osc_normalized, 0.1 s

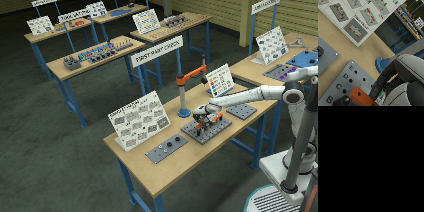R 496 447 103, 9 -14 -99, 92 39 3, 6, tips 25 45 155, 26 83 157, 9 64 89, -14 61 80, -31 59 72. Base. Camera -709 918 1211, 81 -13 -57, -25 -96 -14

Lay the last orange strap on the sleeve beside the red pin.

[-0.005, -0.001, -0.014, 0.000, 0.000, 0.000, 1.00, 0.000, 0.000, 0.000, 0.000, 0.000, 0.000, 0.000, 0.000, 0.000, 0.000, 0.000, 0.000, 0.000, 0.000, 0.000, 0.000, 0.000, 0.000]
